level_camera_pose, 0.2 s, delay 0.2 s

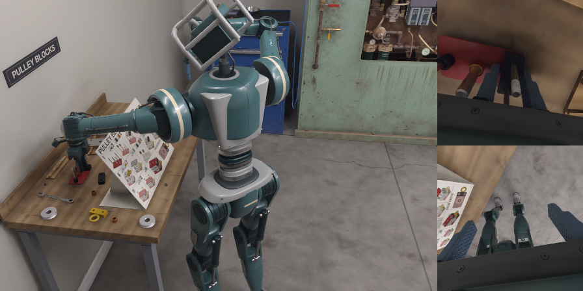R -105 692 1606, 0 100 0, 82 0 57, 110. L -634 1017 1386, -1 100 1, 7 -1 100, 33. Base. Camera 1042, -2 56 83, 100 4 0
R474673651500600500582500557110 L341754596499600501507499600033 B500500500

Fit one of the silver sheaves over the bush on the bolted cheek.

L342752596499600501507499600036
